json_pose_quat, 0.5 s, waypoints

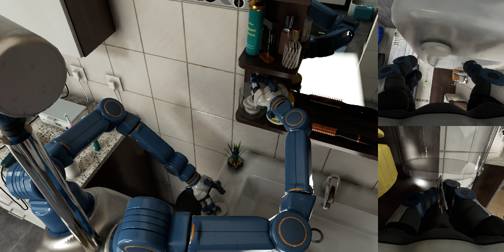R 611 -263 1301, 67 74 0, -74 67 0, 0, tips 0 -12 116, 15 11 121, -15 10 121. L 382 -211 872, -2 -77 -64, 98 11 -16, 75, tips 0 50 116, 15 -48 118, -15 -48 117. Camera -213 -455 1967, 60 34 -72, 43 -90 -7
{"right": {"position": [0.611, -0.263, 1.301], "rotation": [0.646, -0.285, 0.648, 0.285], "gripper": 0.000, "thumb": [0.000, -0.012, 0.116], "index": [0.015, 0.011, 0.121], "middle": [-0.015, 0.010, 0.121]}, "left": {"position": [0.382, -0.211, 0.872], "rotation": [0.262, 0.580, 0.696, -0.331], "gripper": 0.075, "thumb": [0.000, 0.050, 0.116], "index": [0.015, -0.048, 0.118], "middle": [-0.015, -0.048, 0.117]}}

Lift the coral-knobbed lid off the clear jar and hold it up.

{"right": {"position": [0.611, -0.264, 1.301], "thumb": [0.000, -0.001, 0.108], "index": [0.015, -0.001, 0.114], "middle": [-0.015, -0.001, 0.115]}, "left": {"position": [0.371, -0.227, 0.859], "gripper": 0.076, "thumb": [0.000, 0.050, 0.115], "index": [0.016, -0.049, 0.117]}}
